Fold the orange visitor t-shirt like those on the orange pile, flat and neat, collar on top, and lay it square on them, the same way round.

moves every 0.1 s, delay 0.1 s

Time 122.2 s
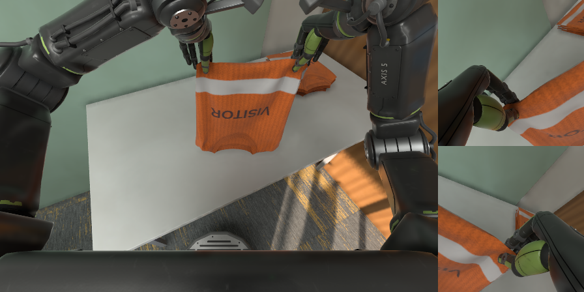C556 R552562353493599514495486599001t520535625i522553627m502549625r488547621l472549609e597578299 L495562350507599514505514401001t511463624i521448626m506445627r487452622l473451609e423546310 E500556

B513462509
B515458511
B516454511
B517450512
B518447513
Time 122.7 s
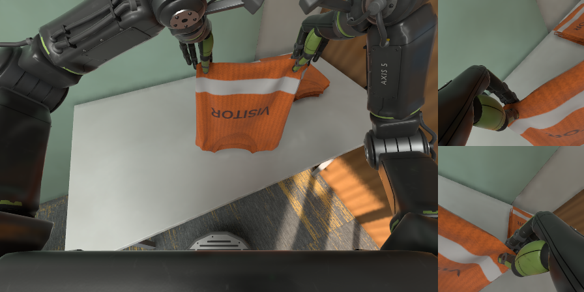C556 R552562353493599513495486599001t520535625i522553627m502549625r488547621l472549609e594578297 L495562350507599514505514401001t511463624i521448626m506445627r487452622l473451609e420546309 E500556

B519444514
B520441514
B522438515
B522437515
B522436516
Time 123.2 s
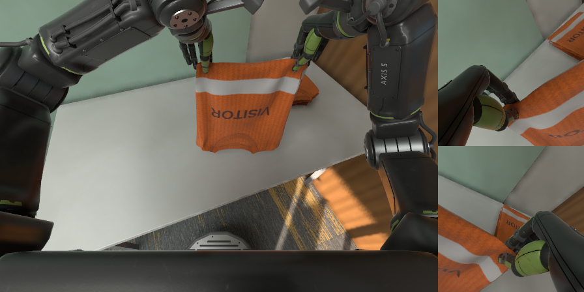C556 R552562353493599514495486599001t520535625i521553627m502549625r488547621l472549609e596578299 L495562350506599514505514401001t511463624i521448626m506445627r487452622l473451609e422546309 E500556

B522435516
B523435516
B523436515
B522437515
B521438515
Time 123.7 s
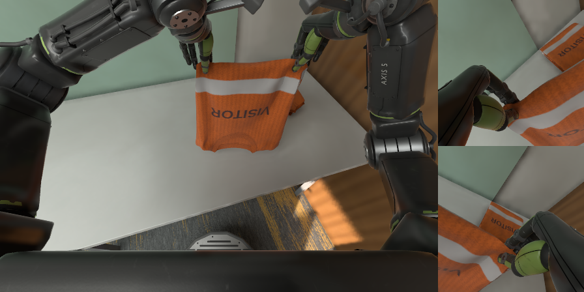C556 R552562352493599513495486599001t521535625i521553627m502549625r488547621l472549609e596578298 L495562350506599514505514401001t511463624i521448626m506445627r487452622l473451609e422546309 E500556

B521440515
B520442514
B519445513
B518448513
B517452512
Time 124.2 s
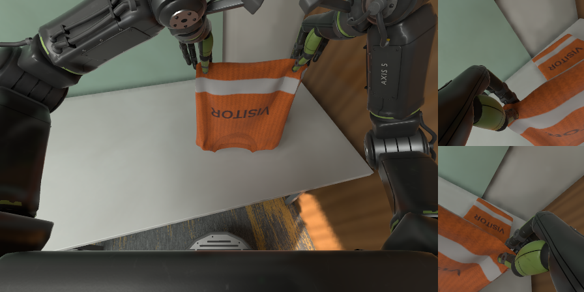C556 R552562352493599513495486599001t521536625i521553627m502549625r488547621l472549609e593578297 L495562350506599514505514401001t510463624i521448626m506445627r487452622l473451609e419546308 E500556

B515456511
B513460509
B512464508
B510470508
B508475507
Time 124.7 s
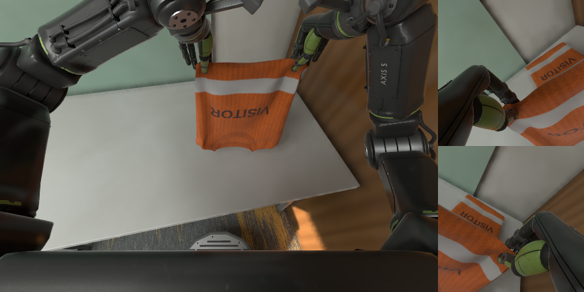C556 R552562352493599514495486599001t521536625i521554627m502549625r488547621l472549609e594578298 L495562349506599514505514401001t510463624i521448626m506445627r487452622l473451609e420546309 E500556

B507480505
B505486503
B503492502
hold
hold
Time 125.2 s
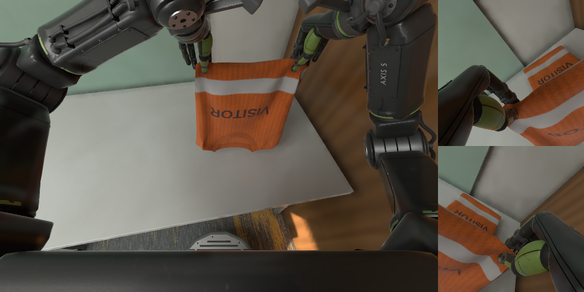C556 R552562352493599513495486599001t521536625i521554627m502549625r488547621l472549609e595578298 L495562349506599514505514401001t510463624i521448626m506445627r487452622l473451609e421546309 E500556

hold
hold
hold
hold
hold
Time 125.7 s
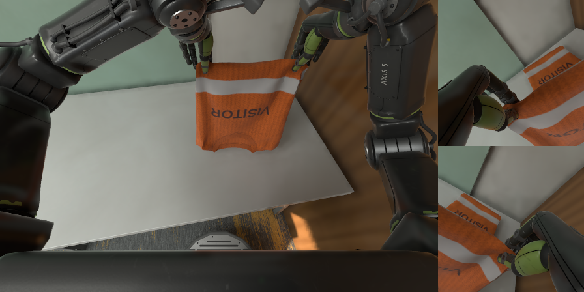C556 R552562352493599513495486599001t521536625i521554627m502549625r488547621l472549609e596578298 L495562350506599514505514401001t510463624i521448626m506445627r487452622l473451609e422546309 E500556

hold
hold
hold
hold
hold
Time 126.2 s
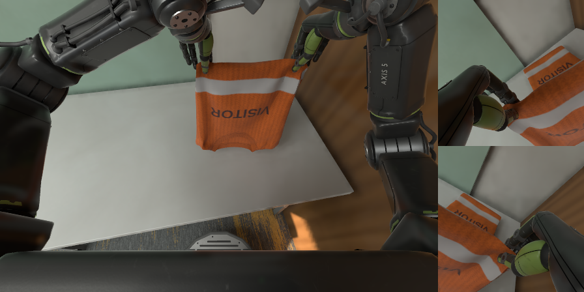C556 R552562352493599513495486599001t521536625i521554627m502549625r488547621l472549609e596578298 L495562350506599514505514401001t510463624i521448626m506445627r487452622l473451609e422546309 E500556

hold
hold
hold
hold
R502501501 L501502500
R504505504500499500500e509500494 L504505502500499500500
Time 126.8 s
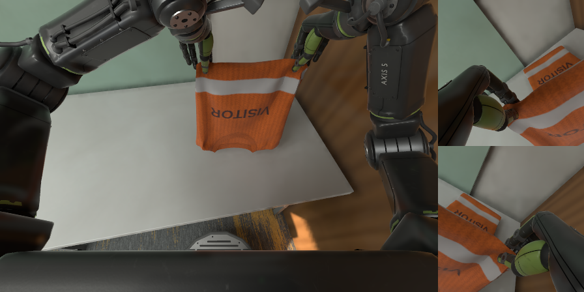C556 R552562352493599513495486599001t521536625i521554627m502549625r488547621l472549609e596578298 L495562350506599514505514401001t510463624i521448626m506445627r487452622l473451609e422546309 E500556

R506508508e515498491 L507508505
R508510510500498500500e517496490 L509509507500498500500
R507510511e516495491 L508510508
R506509512501498501500e515495491 L506510509501498500500
R503509513e511495493 L503510510
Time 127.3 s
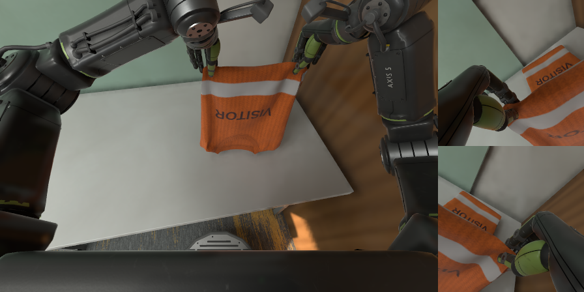C556 R555567357493599513493487599001t521536625i521554627m502549625r488547621l472549609e603577294 L499567353506599514507514401001t510463624i521449626m506445627r487452622l473451609e426548310 E500556

R502509513m503489494 L501509511
R500509514501500500500 L500509513
R499509515 L500509515501500500500
R499508515501500500500 L499508516
R499507515 L498507516
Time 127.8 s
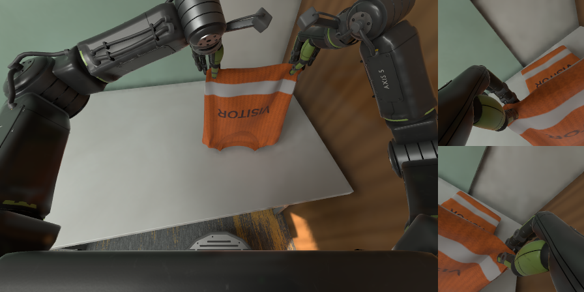C556 R557573366492599514491486599001t522536625i521554627m507549625r488547621l472549609e605576293 L500573360505599515508515401001t510463624i521449626m506445627r487452622l473451609e428551311 E500556

R499506515502500500500 L498506516502500499500
R498504516 L498505516
R497504516502500500500 L498505515502500500500
R497504516502500500500 L497505516502500500500
R498504516502500500500 L497504516502500500500
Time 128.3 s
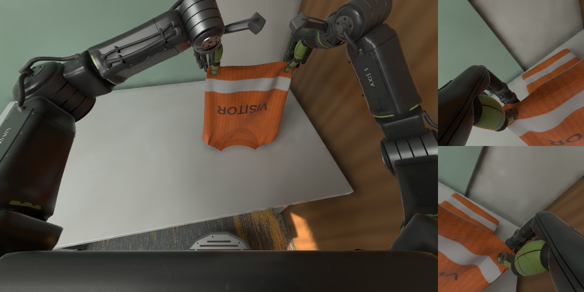C556 R557577375492598516491483598001t522536625i521554627m507549625r488547621l472549609e602577294 L500577370506598517508517402001t510463624i521449626m506445627r487452622l473451609e429553311 E500556

R498503517502500500500 L497503516502500500500
R497502517502500500500 L498502517502500500500
R497502516502500500500 L497502517502500500500
R497501513502500500500e495496505 L497501513502500500500e503498501
R498500509e498494504 L497500509
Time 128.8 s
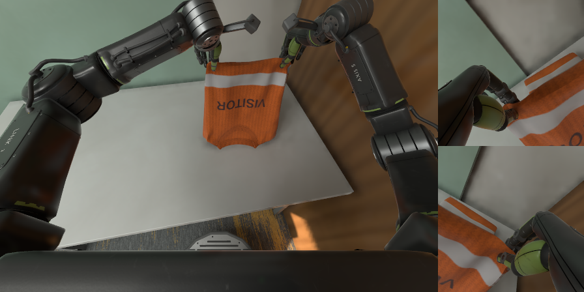C556 R556580385491598518491481598001t522536625i521554627m507549625r488547621l472549609e598576297 L499580380505598520508519402001t510463624i521449626m506445627r487452622l473451609e431555311 E500556

R499498504e500495502
hold
L499498499
R499498498501500500500
hold
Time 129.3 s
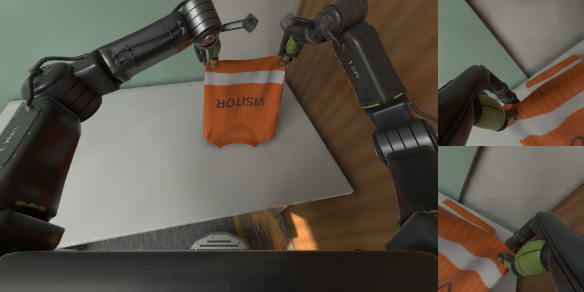C556 R555580388491598520491480598001t522536625i521554627m507549625r488547621l472549609e598574298 L499580383505598521508520402001t510463624i521449626m506445627r487452622l473451609e431554312 E500556

hold
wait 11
R498500502 L498500502501500500500
R498502506501500500500 L498502506
R498504511502501500500 L498504510502500500500
R497505514e494496505 L498505513
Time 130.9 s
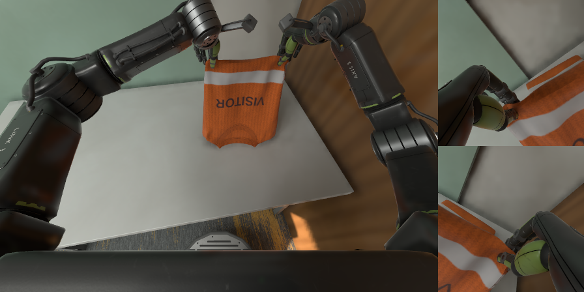C556 R555580389491597521491479597001t522536625i521554627m507549625r488547621l472549609e598574299 L498580384505598522508521403001t510463624i521449626m506445627r487452622l473451609e432554312 E500556

R497505515502500500500e495494505 L498506515502499500500
R497505515503500501500e495495505 L497505515503499500500
R497505515e491498506 L497505515
R497505515502500500500 L497506515502500500500
R497505515502500500500e491495506 L497506515503500500500
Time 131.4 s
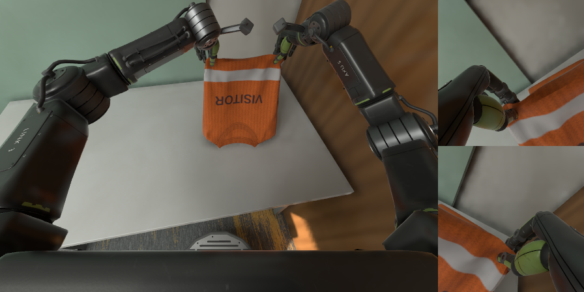C556 R554584399491597524492475597001t522536625i521554627m507549625r488547621l472549609e594572301 L498584394505597525509525403001t510463624i521449626m506445627r487452622l473451609e436556312 E500556

R497505514502500500500e493492506 L497505514
R499503512502501500500e494494504 L497504511502500500500
R499502508502500500500 L498502507
R498500503 L499500503
R498499499501500500500
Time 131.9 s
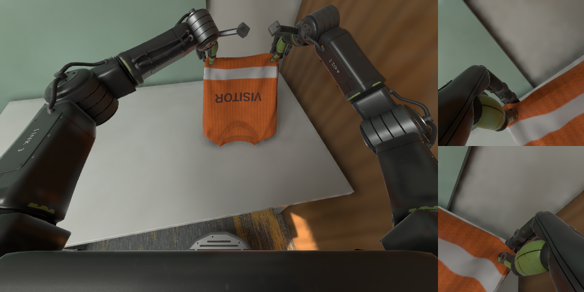C556 R554587405491596526492473596001t522536625i521554627m507550625r488547621l472549609e592570303 L497587400504596528508527404001t510463624i521448626m506445627r487452622l473451609e438557312 E500556

R499498498
hold
hold
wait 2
R499502498e497503502 L499502499e502503500
R499508498e497510501 L499508499e502510500
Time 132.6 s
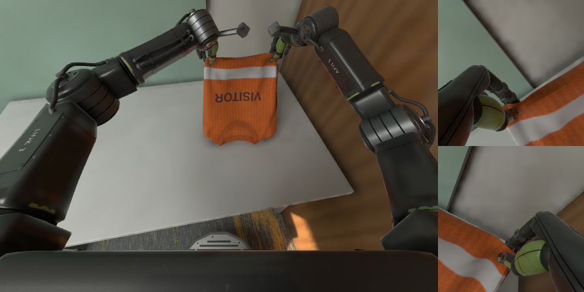C556 R553587406491596527492472596001t522536625i521554627m507550625r488547621l472549609e592570303 L497587401505596528508528404001t510463624i521448626m506445627r487452622l473451609e438557312 E500556

R499516498e497517501 L499516498e502517500
R499523499e497520501 L499523498e502522500
R499522499e498520501 L499521499e502521500
R499519499e498520501 L499519499e502521500
R499518498e498520501 L499519498e502521500
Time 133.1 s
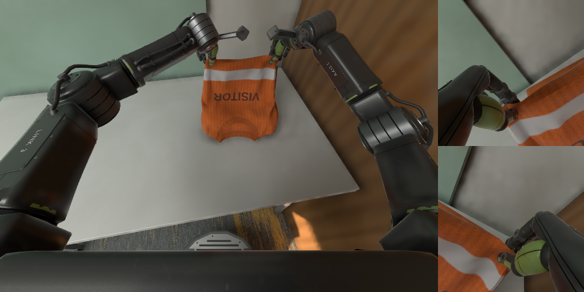C556 R553589406491596527492472596001t522536625i521554627m507550625r488547621l472549609e592571303 L497589401505596528508528404001t510463624i521448626m506445627r487452622l473451609e438558312 E500556

R499517498e498519501 L499518498e502520500
R499518499e498519501 L499518499e502520500
R500519499e497520502 L499519499e502521500
R499517499e497519502 L499517499e502519500
R499511499e498516502 L499511499e502516501
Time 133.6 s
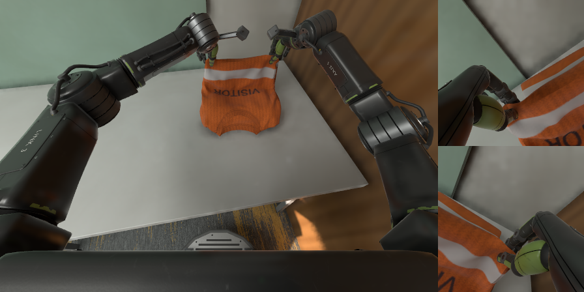C556 R553589406491596527492472596001t522536625i521554627m507550625r488547621l472549609e591571303 L497589401505596528508528404001t510463624i521448626m506445627r487452622l473451609e438558313 E500556

hold
hold
hold
hold
hold
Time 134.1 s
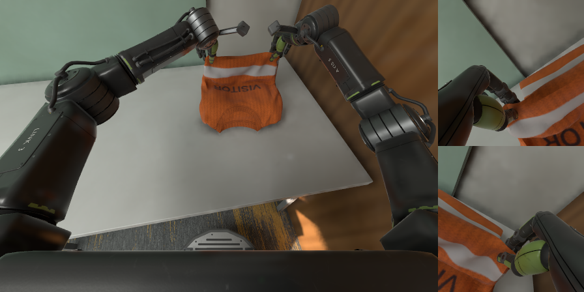C556 R553587406491596527492472596001t522536625i522554627m507550625r488547621l472549609e591570304 L497587401505596528508528404001t510463624i521448626m506445627r487452622l473451609e438557313 E500556

hold
hold
L499499498
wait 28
R499501501501500500500 L499501502502500500500
R499503504503500500500 L499504505503500500500
R498507508505500500500e497501501 L499507508504500500500
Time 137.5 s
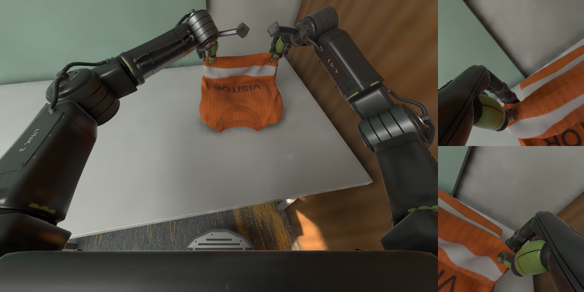C556 R553588407491596528492471595001t522536625i522554627m507550626r488547621l472549609e591570304 L497588402504595530508529405001t510463624i521448626m506445627r487452622l473451609e438557313 E500556

R498509511506500501500e498499501 L498509511506500500500
R499510512506500501500 L498510512507500501500
R499510512506500500500 L498511512506500501500
R498510512507500500500e493503503 L499510512506500500500
R498510512507500500500e494500503 L498511512506500500500
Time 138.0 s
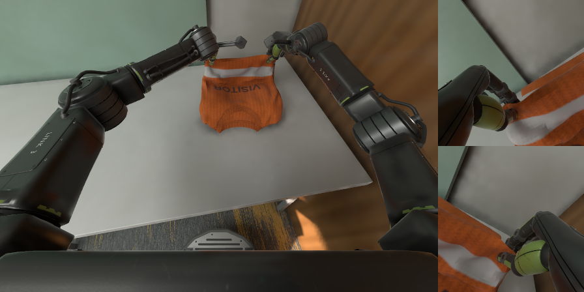C556 R553593414490592538492461592001t522536625i522554627m507550626r488547621l472549609e590572304 L496593409503592539508539408001t510462624i521448626m507444627r487452622l473451609e441561312 E500556

R498510511506500501500 L498511511506500500500
R498510511505501501500 L498511511506500500500
R498512511505501500500 L498512511506500500500
R498512511506500500500e489499505 L498512511506500500500
R499512511506500500500 L498511511505500501500
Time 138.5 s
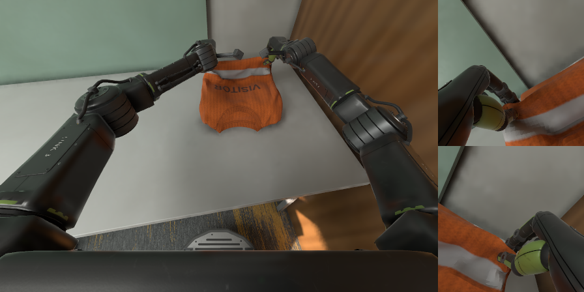C556 R552600421489588547493452588001t522537625i522554627m507550626r488547621l472549609e585573305 L496600416503587548507548413001t510462624i521448626m507444628r487452622l473451609e445565312 E500556

R499509510505500501500 L498511510505500501500
R498509507504500501500 L499509508505500500500
R498506505504500500500 L498506505
R498502502m498487493 L498502501502500500500
R499499499 L499500499
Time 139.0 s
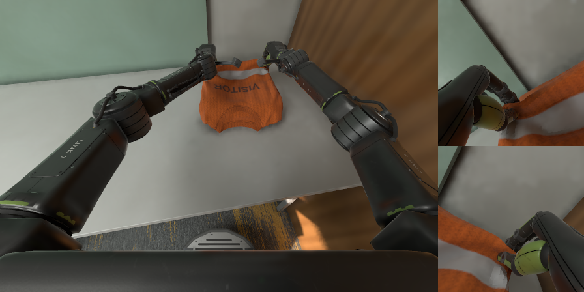C556 R552605427488584553493446584000t522537625i522555627m507550626r488547621l472549609e579574307 L495605422502584555507554416001t510462624i521448626m507444628r487452622l473451609e452568311 E500556

hold
R499499498500501500500
R499499498
hold
hold
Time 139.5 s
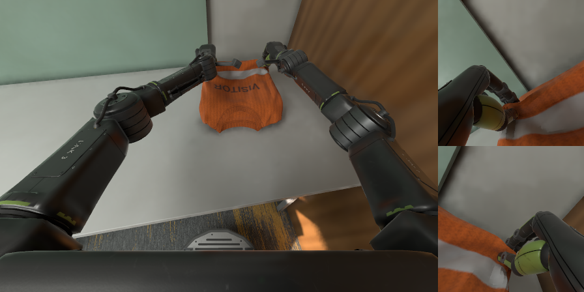C556 R552605427489584553493446584000t522537625i522555627m507550626r488547621l472549609e579574307 L495605422502584555507555416001t510462624i521448626m507444628r487452622l473451609e453569311 E500556

hold
L498498498
L498498497
hold
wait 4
B501500500
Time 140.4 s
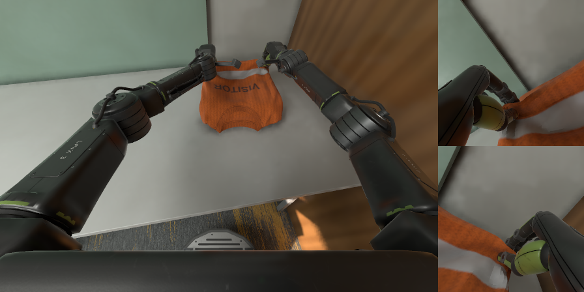C556 R552605427489584553493446584000t522537625i522555627m507550626r488547621l472549609e579574307 L495605422502584555507555416001t510462624i521448626m507444628r487452622l473451609e452569311 E500556

B509500500
R499498498 B521501500
B531502500
B535502499
B533501499
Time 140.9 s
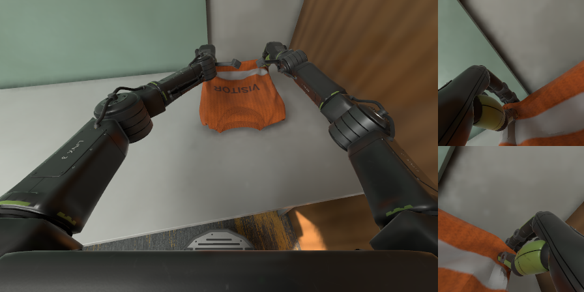C556 R552605427489584553493446584000t522537625i522555627m507550626r488547621l472549609e579574307 L495605422502584555507555417001t510462624i521448626m507444628r487452622l473451609e453569310 E500556

B524501500
B511500500
L499493493
hold
hold
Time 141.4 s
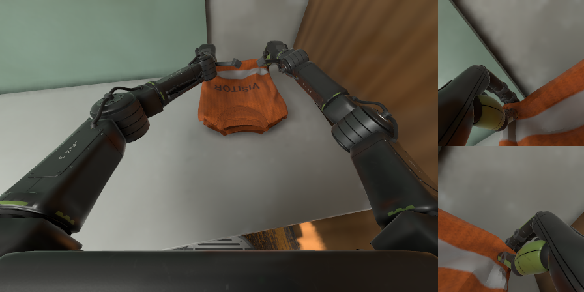C556 R552604426489584554493445584000t522537625i522555627m507550626r488547621l472549609e580574307 L495605421502583555507555417001t510462624i521448626m507444628r487452622l473451609e451569311 E500556

hold
hold
hold
hold
hold
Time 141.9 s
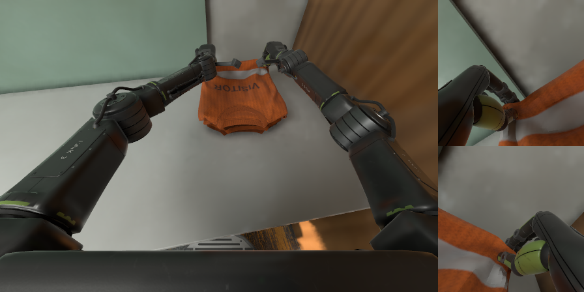C556 R552605427489584553493446584000t522537625i522555627m507550626r488547621l472549609e579574307 L495606422502584555507554416001t510462624i521448626m507444628r487452622l473451609e452569311 E500556

hold
hold
hold
hold
hold
hold
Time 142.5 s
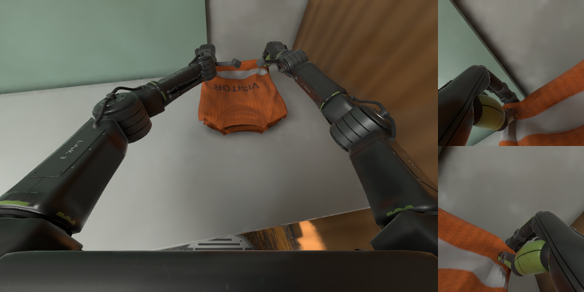C556 R552605427489584553493446584000t522537625i522555627m507550626r488547621l472549609e579574307 L495605422502584555507555416001t510462624i521448626m507444628r487452622l473451609e452569311 E500556

B505500500
B510500500
B511500500
hold
hold
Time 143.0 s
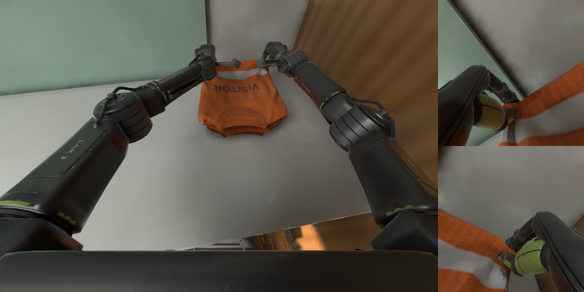C556 R552606427489584553493446584000t522537625i522555627m507550626r488547621l472549609e579574306 L495606422502584555507554416001t510462624i521448626m507444628r487452622l473451609e452569310 E500556

hold
hold
hold
hold
hold
